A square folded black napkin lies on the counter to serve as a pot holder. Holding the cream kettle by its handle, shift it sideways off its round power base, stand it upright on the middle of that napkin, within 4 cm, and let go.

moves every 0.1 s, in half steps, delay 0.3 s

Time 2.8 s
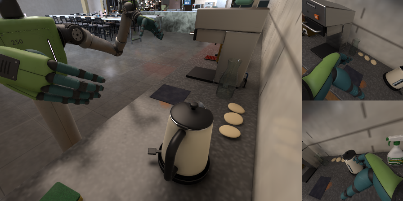C535 R458533320544552573584506446096t515488623i521606624m504606625r487607622l472604602e354566290 L498535457513561422403494478096t515512623i521394624m504394625r487393622l472396602e431572527

hold
Lt505497501i501496499m500499500
Lt529479502i504484493m500489498r499496499
Lt553446491i508470481m501475493r497484493l495495497
Lt548419470i511466473m501463484r494474487l489491494
Lt525428464i509477479m501467481r492469478l486486487
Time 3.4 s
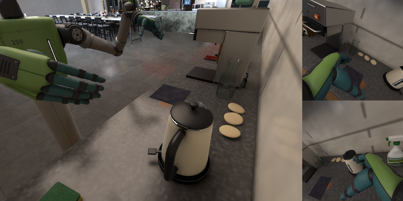C535 R458533320544552573584506446096t515488623i521606624m504606625r487607622l472604602e354566290 L498535457513561422403494478096t516511623i521394624m504394625r487393622l472396602e431572527

Lt501455474m501478482r493476479l487487486
Lt498482486i502494493m501489487l490491489
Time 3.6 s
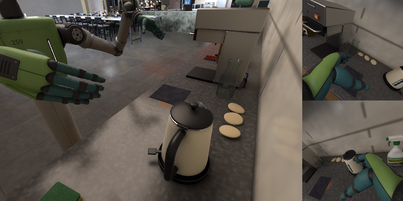C535 R458533320544552573584506446096t515488623i521606624m504606625r487607622l472604602e354566290 L498535457513561422403494478095t548490625i525379617m504381623r486387619l471394602e431572527

Lt495491495i501496495r498495494
Lt496495498l496496494
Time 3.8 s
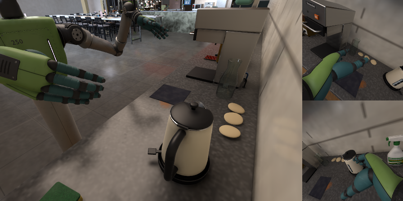C535 R458533320544552573584506446096t515488623i521606624m504606625r487607622l472604602e354566290 L498535457513561422403494478057t575427595i533358599m505350607r480361603l460385594e431572527

R497498497 L497504488
R490496491 L495512467496502500500
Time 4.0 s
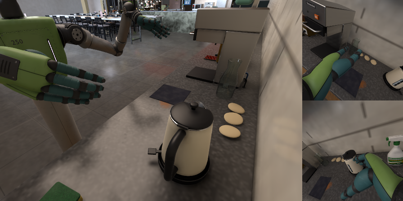C535 R458533320544552573584506446096t515488623i521606624m504606625r487607622l472604602e354566290 L498535457513561422403494478051t572417589i534356596m506347603r478353595l454380588e431572527

R480492483 L489520444493504499500
R472490475 L487528427493504499500
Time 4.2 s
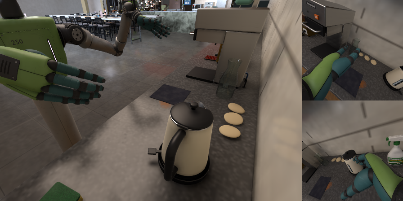C535 R458533320544552573584506446096t515488623i521606624m504606625r487607622l472604602e354566290 L498535457513561422403494478049t570414587i534354593m506346602r477352594l452378585e431572527

R466488471 L483532418491506499500
R465486469 L479536409488506498500
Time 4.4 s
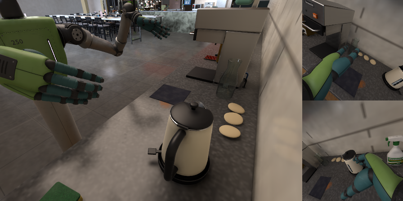C535 R457533319544552573584506446096t515488623i521606624m504606625r487607622l472604602e352565289 L497536452513559421402494480047t568412587i535354593m506346602r477352593l451376582e431573526

R470488476 L478536405488506498500
R479492481 L475538404488506498500
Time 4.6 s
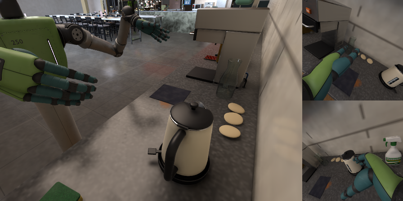C535 R454532317544552573584506446096t515488623i521606624m504606625r487607622l472604602e350565288 L496539446512558419402494481047t568412587i535354593m506346602r477352593l450376581e431574526

R488496488 L475540404488506498500
R496498495 L474540407488506498500
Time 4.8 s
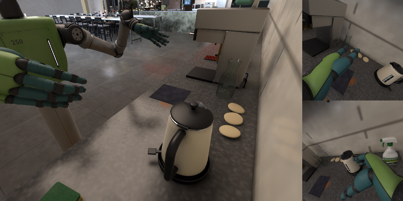C535 R450530313544552573584506446096t515488623i521606624m504606625r487607622l472604602e346564287 L493543433510554416401493484047t568412587i535354593m506346602r477352593l450376581e432575524

L472540408489506500500
L473538409489506500500
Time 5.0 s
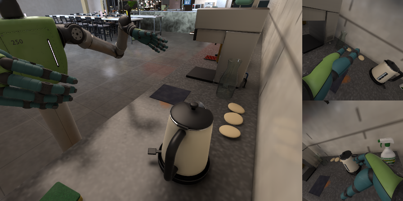C535 R448529311544552573584506446096t515488623i521606624m504606625r487607622l472604602e345564287 L491546425508551414401493486047t568412587i535354593m506346602r477352593l450376581e433576522

L471540406488506498500
L469538407490506498500
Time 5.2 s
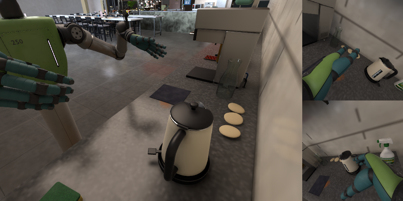C535 R447529311544552573584506446096t515488623i521606624m504606625r487607622l472604602e345564286 L488551414507547412401493489047t568412587i535354593m506346602r477352593l450376581e436578519

L469538407491506499500
L471540404489506500500
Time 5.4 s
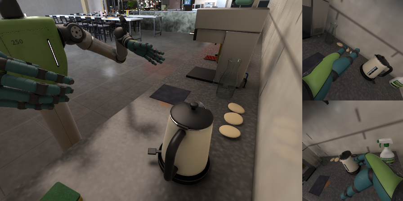C535 R447529311544552573584506446096t515488623i521606624m504606625r487607622l472604602e345564286 L484554404504544410401493492047t568412587i535354593m506346602r477352593l450376581e438583512

L471540404487506499500
L472536408488506498500e476548423
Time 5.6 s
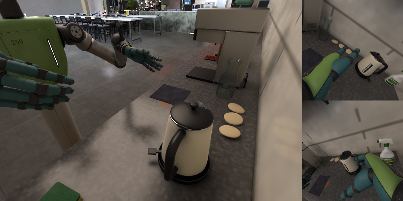C535 R448529311544552573584506446096t515488623i521606624m504606625r487607622l472604602e345564286 L480559391502539408400494495047t568412587i535354593m506346602r477352593l450376581e439593498

L471538406488506498500e475542424
L474536407488506498500e472538427
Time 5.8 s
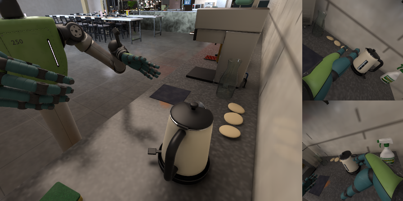C535 R448529311544552573584506446096t515488623i521606624m504606625r487607622l472604602e345564286 L478562383500536407400493497047t568412587i535354593m506346602r477352593l450376581e438597493

L476534406487506499500e469534426
L478534401487508499500
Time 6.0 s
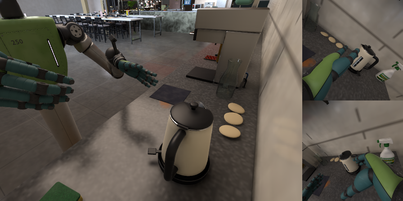C535 R448529311544552573584506446096t515488623i521606624m504606625r487607622l472604602e345564286 L474566373498532405400494500047t568412587i535354593m506346602r477352593l450376581e435603485

L480534400487508499500
L482530401487506499500
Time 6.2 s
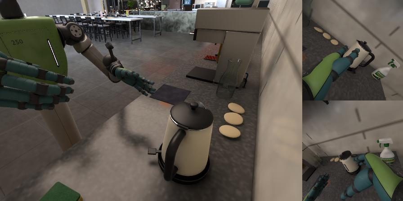C535 R448529311544552573584506446096t515488623i521606624m504606625r487607622l472604602e345564286 L472570362496528404400495502047t568412587i535354593m506346602r477352593l450376581e432607477

L489526401487508499500e494502433
L498522397484508498500e511490439
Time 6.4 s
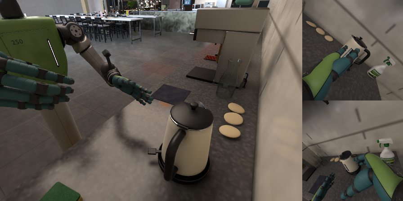C535 R448529311544552573584506446096t515488623i521606624m504606625r487607622l472604602e345564286 L468574349493522403400496507047t568412587i535354593m506346602r477352593l450376581e427611464

L506518406484508498500
L510512420487506499500
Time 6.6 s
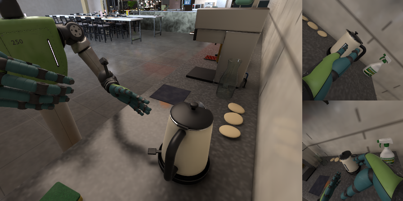C535 R448529311544552573584506446096t515488623i521606624m504606625r487607622l472604602e345564286 L467576340491518402400496509047t568412587i535354593m506346602r477352593l450376581e425612460

L513506438489504500500
L515502459492504501500
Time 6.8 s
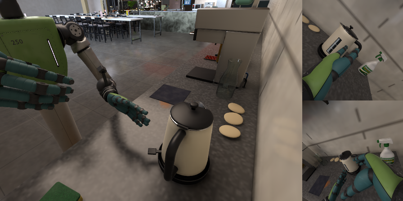C535 R448529311544552573584506446096t515488623i521606624m504606625r487607622l472604602e345564286 L466578329487512402401498512047t568412587i535354593m506346602r477352593l450376581e427611453

L513500479496502500500
L506500493
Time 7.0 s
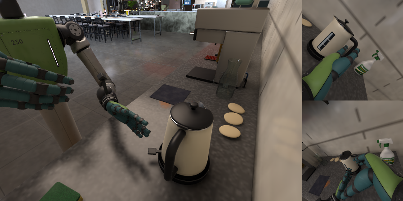C535 R448529311544552573584506446096t515488623i521606624m504606625r487607622l472604602e345564286 L467579318484506401401499516047t568412587i535354593m506346602r477352593l450376581e426609443

L502500499
hold
